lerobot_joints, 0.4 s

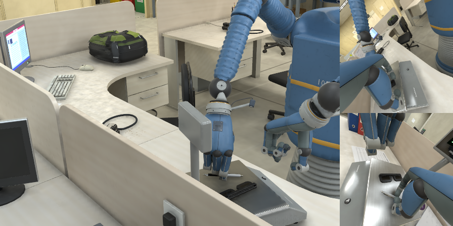R joints 126 -13 11 84 60 -13 -81, 773 25 851, 1 -3 -100, 76 66 -1, 0, tips 29 60 176, 33 87 179, 11 72 101, -19 69 90. L joints 128 35 35 90 -15 -46 -91, 685 220 945, 14 0 -99, 9 100 1, 27, tips 29 -39 176, 30 -112 178, 11 -70 120, -18 -65 106. Torso joints 201. Camera 1718 947 1682, -56 -72 -40, -78 63 -4
{"right_j1.pos": 126.5, "right_j2.pos": -13.4, "right_j3.pos": 11.3, "right_j4.pos": 84.2, "right_j5.pos": 60.4, "right_j6.pos": -13.2, "right_j7.pos": -80.6, "right_grip.pos": 0, "right_thumb_x.pos": 29.1, "right_thumb_y.pos": 59.7, "right_thumb_z.pos": 176.2, "right_index_x.pos": 33.2, "right_index_y.pos": 86.7, "right_index_z.pos": 179.3, "right_middle_x.pos": 11.2, "right_middle_y.pos": 72.3, "right_middle_z.pos": 101.0, "right_ring_x.pos": -19.1, "right_ring_y.pos": 68.6, "right_ring_z.pos": 90.3, "left_j1.pos": 127.5, "left_j2.pos": 34.8, "left_j3.pos": 34.6, "left_j4.pos": 89.9, "left_j5.pos": -14.8, "left_j6.pos": -46.3, "left_j7.pos": -91.1, "left_grip.pos": 17, "left_thumb_x.pos": 29.3, "left_thumb_y.pos": -38.5, "left_thumb_z.pos": 176.1, "left_index_x.pos": 30.2, "left_index_y.pos": -111.8, "left_index_z.pos": 178.1, "left_middle_x.pos": 10.7, "left_middle_y.pos": -70.1, "left_middle_z.pos": 119.7, "left_ring_x.pos": -18.3, "left_ring_y.pos": -64.8, "left_ring_z.pos": 106.1, "t1.pos": 201.3}

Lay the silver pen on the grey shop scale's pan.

{"right_j1.pos": 126.5, "right_j2.pos": -13.4, "right_j3.pos": 11.4, "right_j4.pos": 84.2, "right_j5.pos": 60.4, "right_j6.pos": -12.9, "right_j7.pos": -80.8, "right_grip.pos": 2, "right_thumb_x.pos": 29.1, "right_thumb_y.pos": 54.2, "right_thumb_z.pos": 175.6, "right_index_x.pos": 32.1, "right_index_y.pos": 95.3, "right_index_z.pos": 179.0, "right_middle_x.pos": 11.2, "right_middle_y.pos": 71.3, "right_middle_z.pos": 105.9, "right_ring_x.pos": -19.1, "right_ring_y.pos": 67.1, "right_ring_z.pos": 94.8, "left_j1.pos": 127.5, "left_j2.pos": 34.8, "left_j3.pos": 34.6, "left_j4.pos": 89.9, "left_j5.pos": -14.8, "left_j6.pos": -46.3, "left_j7.pos": -91.1, "left_grip.pos": 17, "left_thumb_x.pos": 29.4, "left_thumb_y.pos": -38.4, "left_thumb_z.pos": 176.2, "left_index_x.pos": 30.1, "left_index_y.pos": -111.6, "left_index_z.pos": 177.9, "left_middle_x.pos": 10.8, "left_middle_y.pos": -70.2, "left_middle_z.pos": 119.9, "left_ring_x.pos": -18.2, "left_ring_y.pos": -65.0, "left_ring_z.pos": 105.7, "t1.pos": 201.3}
